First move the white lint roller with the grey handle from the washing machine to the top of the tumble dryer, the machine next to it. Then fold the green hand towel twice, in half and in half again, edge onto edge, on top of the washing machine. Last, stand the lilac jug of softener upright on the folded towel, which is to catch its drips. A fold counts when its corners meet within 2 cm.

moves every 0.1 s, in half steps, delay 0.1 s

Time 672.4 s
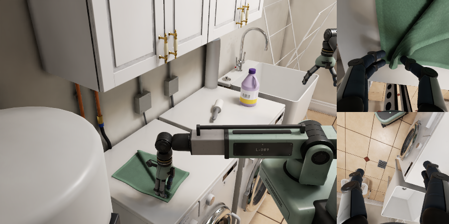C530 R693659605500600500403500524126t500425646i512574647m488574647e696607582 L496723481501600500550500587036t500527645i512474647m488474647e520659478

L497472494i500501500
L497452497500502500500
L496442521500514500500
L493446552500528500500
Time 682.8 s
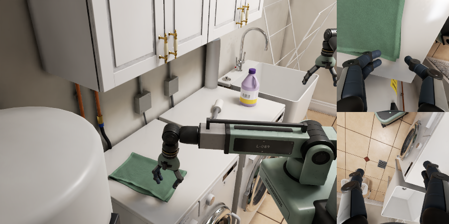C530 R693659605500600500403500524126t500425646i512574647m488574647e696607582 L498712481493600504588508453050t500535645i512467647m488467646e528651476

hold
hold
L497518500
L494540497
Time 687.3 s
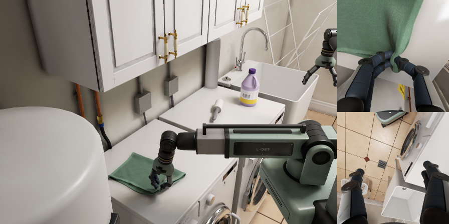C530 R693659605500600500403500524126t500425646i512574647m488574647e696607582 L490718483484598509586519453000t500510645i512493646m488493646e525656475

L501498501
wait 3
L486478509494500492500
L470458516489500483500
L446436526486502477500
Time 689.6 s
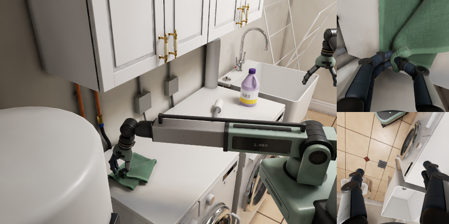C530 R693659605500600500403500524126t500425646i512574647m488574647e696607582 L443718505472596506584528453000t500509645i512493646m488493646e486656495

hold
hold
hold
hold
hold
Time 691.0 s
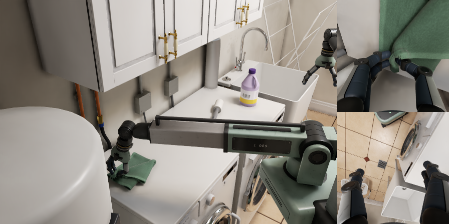C530 R693659605500600500403500524126t500425646i512574647m488574647e696607582 L441720506471596506583528453016t500517645i512484646m488483646e483659496

L493492504t500505500i500495500m500495500
L493490504
L494472503t500499500i500501500m500501500
L499452504
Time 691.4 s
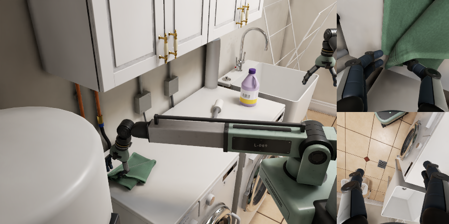C530 R693659605500600500403500524126t500425646i512574647m488574647e696607582 L440719507471596506583528453042t500530645i512471647m488471647e482659497

L521440504501498499500m500501500
L550444504501496496500
L595460501501492490500
L629476501503488486500
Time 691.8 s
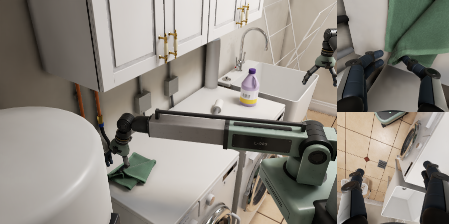C530 R693659605500600500403500524126t500425646i512574647m488574647e696607582 L442711507472596507584528453040t500530645i512472647m488472647e484652497

L647494500504486484500
L644506500504486484500
L620512498503490486500
L589514498501492490500
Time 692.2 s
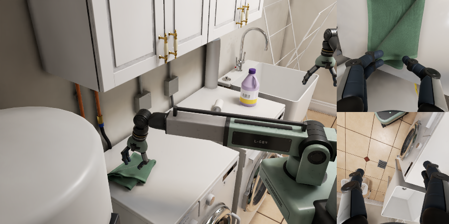C530 R693659605500600500403500524126t500425646i512574647m488574647e696607582 L464709507479598507589522460040t500530645i512472647m488472647e501649497

L552510498
L525504500
L508500500500500497500
hold
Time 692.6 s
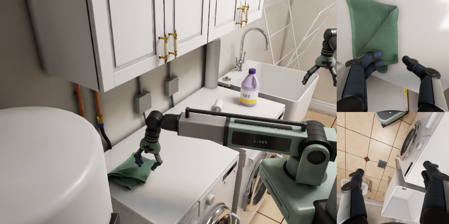C530 R693659605500600500403500524126t500425646i512574647m488574647e696607582 L476711507483598507591519463040t500530645i512472647m488472647e511651496

hold
hold
L493516487500492500500
L486534477500484500500
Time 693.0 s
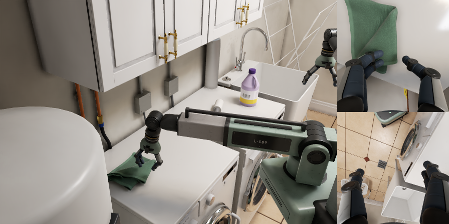C530 R693659605500600500403500524126t500425646i512574647m488574647e696607582 L476711507484598507591518463040t500530645i512472647m488472647e510651496

L482552470500480500500
L482558473500480500500
L487556482500486500500
L494548489
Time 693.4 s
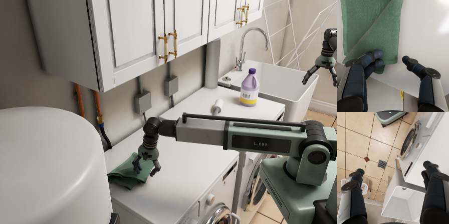C530 R693659605500600500403500524126t500425646i512574647m488574647e696607582 L473718503483598505594517472040t500530645i512472647m488472647e508656494

L499532496499496501500
hold
hold
hold
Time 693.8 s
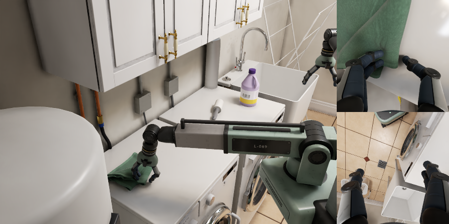C530 R694659605500600500403500524126t500425646i512574647m488574647e696607582 L472725502483598504595518475040t500530645i512472646m488472646e507662493

Lt500496500i500505500m500505500
L497502500500500497500
L496502501t500496500
L494500500t500496500i500505500m500505500
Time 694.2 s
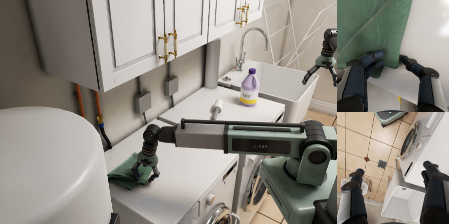C530 R693659605500600500403500524126t500425646i512574647m488574647e696607582 L472724502483598505595518476034t500526645i512475646m488475646e507662493

L494502500t500496500i500505500m500505500
L493502501t500496500
L493502501t500496500i500504500m500505500
L493500501t500496500i500504500m500505500
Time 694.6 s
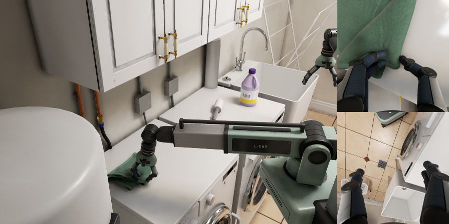C530 R694659605500600500403500524126t500425646i512574647m488574647e696607582 L471724502483598505595518476026t500522645i512478646m488478646e506662493

L493500501t500496500i500504500
L493502501t500496500i500504500m500504500
L493502501t500496500m500504500
L493502501t500496501i500503501m500504501
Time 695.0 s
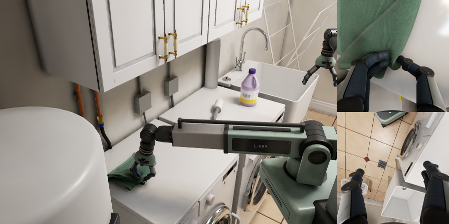C530 R694659605500600500403500524126t500425646i512574647m488574647e696607582 L469724502483598505595518476015t500517645i512484646m488484646e504661494

L493500501t500496500i500498501
L493500501t500495500m500504500
L493502501t500494500m500505500
L494502503
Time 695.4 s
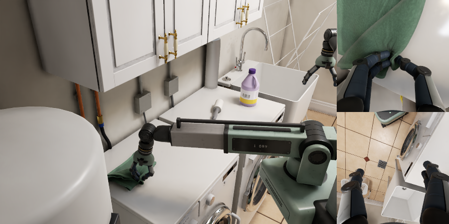C530 R694659605500600500403500524126t500425646i512574647m488574647e696607582 L468724503483598505595518476009t500513646i512485646m488488646e503661494

Lt500495500m500504500
Lt500494499m500505500
Lt500493499m500505500
Lt500495499m500501500
Lt500487493i500507498m500510495
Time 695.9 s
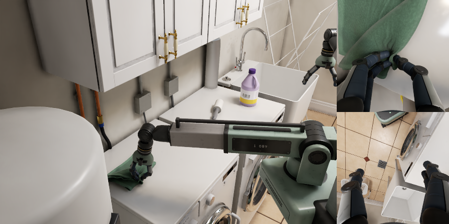C530 R694659605500600500403500524126t500425646i512574647m488574647e696607582 L468724503483598504595517476004t500509647i512484646m488489648e502661494

Lt500476486i500516494m500520490
Lt500469479i500523490m500527486
Lm500526487
hold
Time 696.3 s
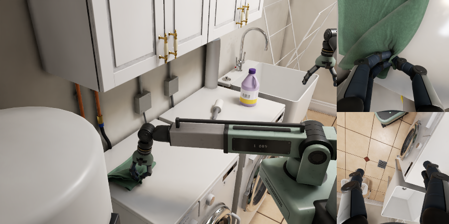C530 R693659605500600500403500524126t500425646i512574647m488574647e696607582 L468724503483598504595518476000t500505645i512489644m488490646e502661494

hold
Lt500472481
L499490504499508496500
L496474513496520487500
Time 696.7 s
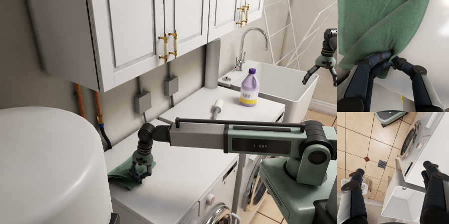C530 R693659605500600500403500524126t500425646i512574647m488574647e696607582 L468724503483598504595517476000t500505645i512489644m488490646e502661494

L493456524493534482500i500518492
L490442533490546479500
L489438537491554480500
L487442538493560484500
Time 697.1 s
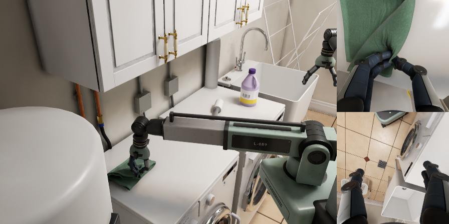C530 R693659605500600500403500524126t500425646i512574647m488574647e696607582 L466717506493600502590507457000t500505645i512490644m488491646e496656497

L487450541494562489500
L489458540496564493500
L489466540497564497500
L489472540499564499500
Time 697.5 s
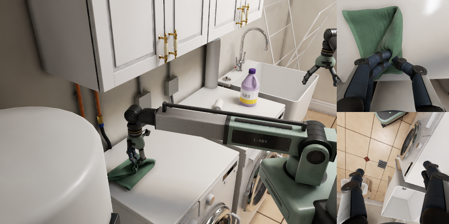C530 R693659605500600500403500524126t500425646i512574647m488574647e696607582 L464709513500600500570500428000t500505645i512490644m488491646e489649504

L489476540500562500500
L490482538500562503500
L492490537500562506500
L492496537500564508500
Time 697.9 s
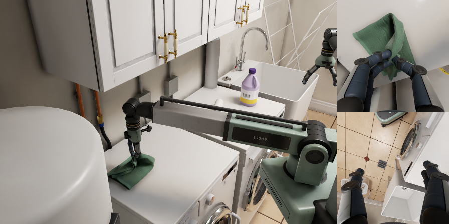C530 R693659605500600500403500524126t500425646i512574647m488574647e696607582 L462706519500600500539500408000t500505645i512490644m488491646e486645510

L493500535500564508500
L492504534500564511500
L493508533500562511500
L493512533500562514500
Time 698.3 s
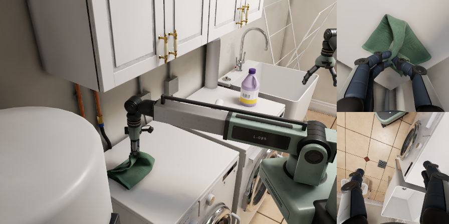C530 R693659605500600500403500524126t500425646i512574647m488574647e696607582 L461706525495600501504501400000t500505645i512490644m488492646e487645515

L493518535500562514500
L492524537500562514500
L490534541501556513500
L489546542501546510500
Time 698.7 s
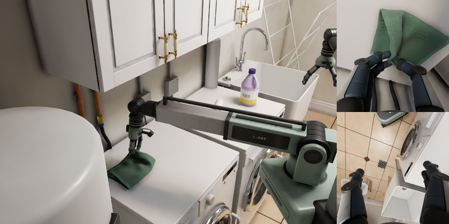C530 R693659605500600500403500524126t500425646i512574647m488574647e696607582 L459710531488599504468500405000t500505645i512490644m488492646e490648519

L490554541501532507500
L492554537
L494542528
hold
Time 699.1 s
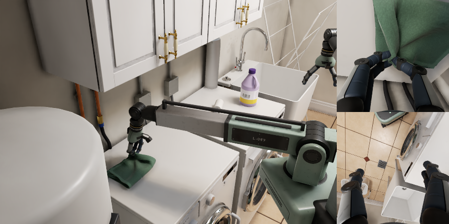C530 R693659605500600500403500524126t500425646i512574647m488574647e696607582 L457719538485599507452499412000t500505645i512489644m488492646e489656523

hold
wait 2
L503498503t500476484i500515493m500520489
L504496504t500494494i500502498m500505496
L504494507t500516500i500488502m500487500
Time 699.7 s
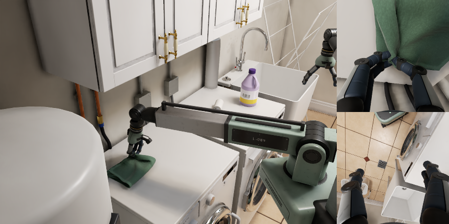C530 R693659605500600500403500524126t500425646i512574647m488574647e696607582 L457721539485599507452499412000t500505645i512489644m488492646e489659524

L504492507t500524501i500483502m500481500
L504492507t500526502i500481503m500479501
L504494507t500515501i500489501m500487501
L504494507t500505501i500496501m500495501
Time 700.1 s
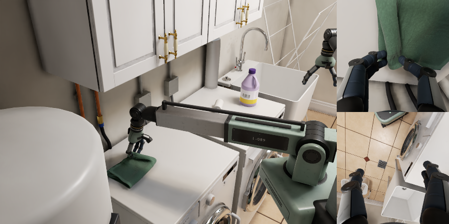C530 R693659605500600500403500524126t500425646i512574647m488574647e696607582 L457720540485599507452499412031t500525645i512476646m488477646e490658525

L504490507t500499500
L504474504i500501500m500501500
L503454503
L503436503
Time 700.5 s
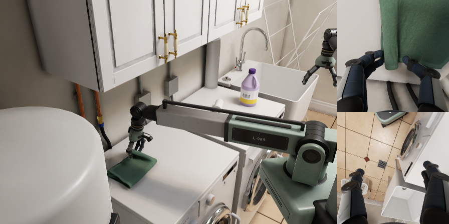C530 R693659605500600500403500524126t500425646i512574647m488574647e696607582 L458719541485599507452499412041t500530645i512472647m488471647e490657526

L501428501
L501430501
L503440500
L503460500
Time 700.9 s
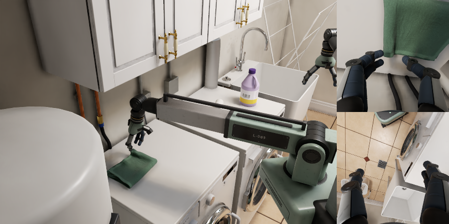C530 R693659605500600500403500524126t500425646i512574647m488574647e696607582 L458708542485599507452499412040t500529645i512472647m488472647e490648527

hold
hold
L500496500
hold
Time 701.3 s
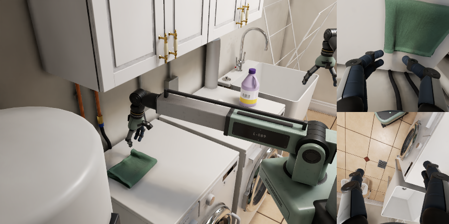C530 R693659605500600500403500524126t500425646i512574647m488574647e696607582 L458703542485599507452499412040t500529645i512472647m488472647e490644527

hold
L523492514503492494500t500512500i500488500m500488500
L551484531507482490500t500520500i500480500m500480500
L586474552511470483500
L612466566514462477500
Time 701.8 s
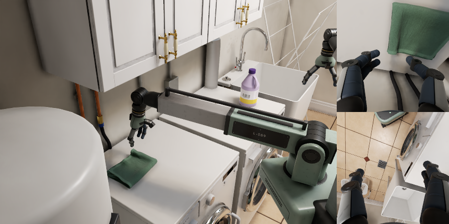C530 R693659605500600500403500524126t500425646i512574647m488574647e696607582 L463702544488599509457503410065t500542646i512460647m488459647e492643528

L627460576516456473500
L636458582518452470500
L639458582518450470500
L640458583520450469500
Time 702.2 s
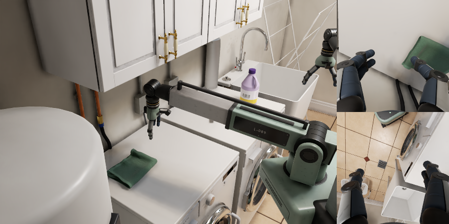C530 R693659605500600500403500524126t500425646i512574647m488574647e696607582 L484696557499599516483516403079t500549645i512453647m488452647e504638534

L640458583520450469500
L640458583520450469500
L640458583520450469500
L640460583520450469500
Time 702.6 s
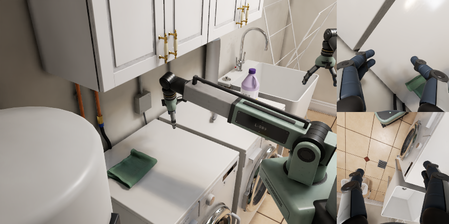C530 R693659605500600500403500524126t500425646i512574647m488574647e696607582 L510688573510595530519528406079t500549645i512452647m488452647e524633540

L642460582518450467500
L642458582518450467500
L643458583520450469500
L643460583520450469500
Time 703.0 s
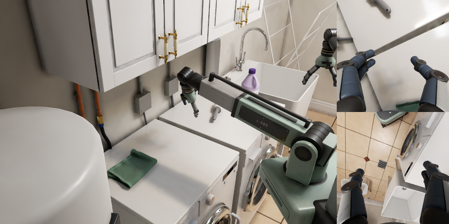C530 R693659605500600500403500524126t500425646i512574647m488574647e696607582 L531683585516590542546531417079t500549645i512452647m488452647e537632543

L643460583520450469500
L642460582520450469500
L642458582520450469500
L642458582520448469500
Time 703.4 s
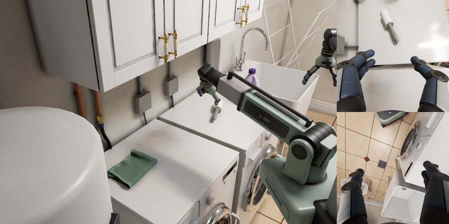C530 R693659605500600500403500524126t500425646i512574647m488574647e696607582 L557675602516580558576528441079t500549645i512452647m488452647e563630547

L643458583520448469500
L643460583520450469500
L643460583520450469500
L640460583521452470500
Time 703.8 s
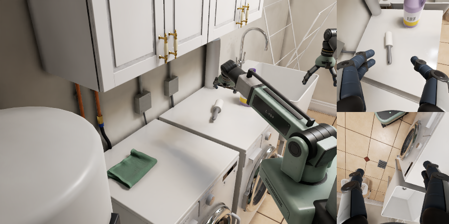C530 R693659605500600500403500524126t500425646i512574647m488574647e696607582 L578669614511572568592519465079t500549645i512452647m488452647e579630550

L625464587518456473500
L606468595516464476500
L594476610511476483500
L594484624507484487500
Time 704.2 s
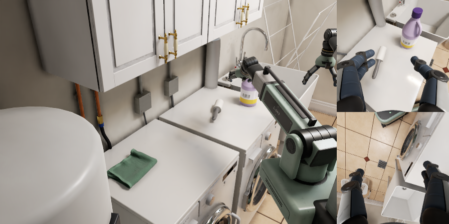C530 R694659605500600500403500524126t500425646i512574647m488574647e696607582 L598663629503564577599507490079t500549645i512452647m488452647e600629557

L598490634506492492500
L598490637504494493500
L595490631504494496500
L588492621504494496500
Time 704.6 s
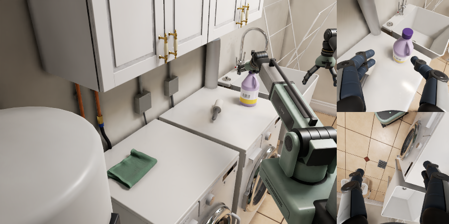C530 R694659605500600500403500524126t500425646i512574647m488574647e696607582 L614662652502562578600502496079t500549645i512452647m488452647e613628576

L574492599504496496500
L555494575
L533494544
L514496520501500499500
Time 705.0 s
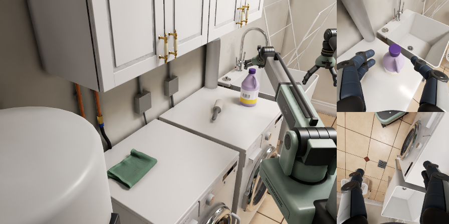C530 R694659606500600500403500524126t500425646i512574647m488574647e696607582 L626661668501561579600501498079t500549645i512452647m488452647e624627594

hold
L500498500
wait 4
L497500497
hold
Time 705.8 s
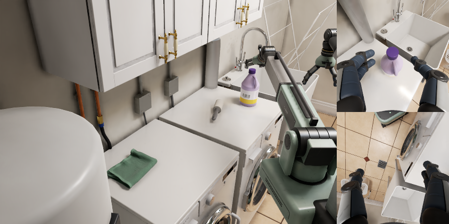C530 R694659606500600500403500524126t500425646i512574647m488574647e696607582 L627660670502560580600500498079t500549645i512452647m488452647e626627596

hold
hold
hold
L501516516t500494500i500505500m500505500
L503534531
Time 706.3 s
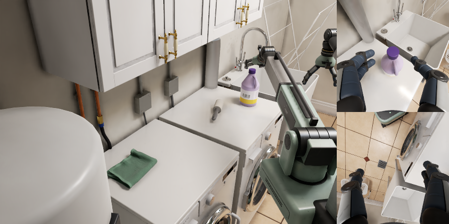C530 R694659606500600500403500524126t500425646i512574647m488574647e696607582 L627661669502560580600500498079t500549645i512452647m488452647e626628596

L503550545i500505500m500505500
L503554548t500496500i500505500m500505500
L501550544i500502500m500502500
L501544535t500488499i500509499m500509499
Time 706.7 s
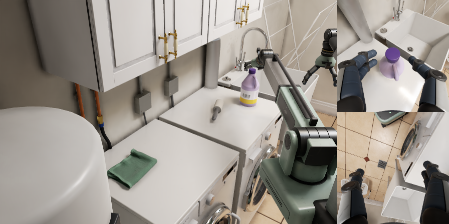C530 R694659606500600500403500524126t500425646i512574647m488574647e696607582 L627669676502560580600500498067t500543645i512458647m488458647e626635604

L501528521t500496500i500504500m500504500
Lt500488498i500510499m500511499
Lt500504500i500498500m500498500
L500498500
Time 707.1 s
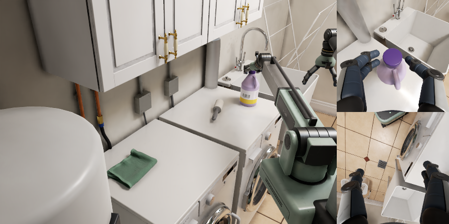C530 R694659606500600500403500524126t500425646i512574647m488574647e696607582 L627674680502560580600500498050t500533644i512465646m488466646e626638606

Lt500507501m500495501
L499498499500498500500
L499498499
hold
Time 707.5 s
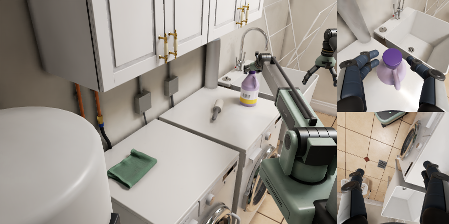C530 R694659606500600500403500524126t500425646i512574647m488574647e696607582 L627674680501560580600500498061t500539645i512462646m488461647e626638606

hold
Lt500495500i500505500m500505499
hold
Lt500495500m500505500
Lt500495500i500505500m500505500
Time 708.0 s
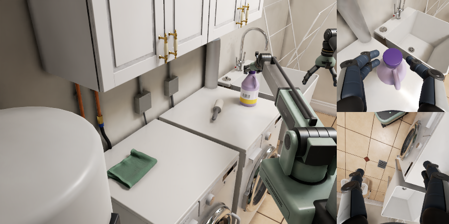C530 R694659606500600500403500524126t500425646i512574647m488574647e696607582 L627674680501560580600500499055t500537645i512464646m488464646e626638606

Lt500495500i500505500
Lt500495500m500505500
Lt500495500i500504500m500505500
Lt500495500i500504500
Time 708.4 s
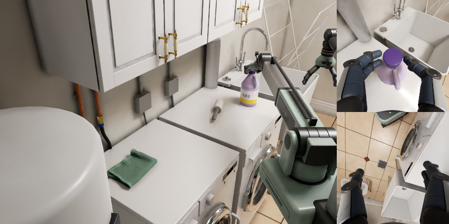C530 R694659606500600500403500524126t500425646i512574647m488574647e696607582 L627674680501560580600500499045t500531645i512469646m488469646e626638606

Lt500495500i500504500m500505500
Lt500495500i500504500m500504500
Lt500499500i500504500m500500501
Lt500501500i500501500m500499500
Lt500488496i500508498m500509497
Lt500476491i500517495m500519494
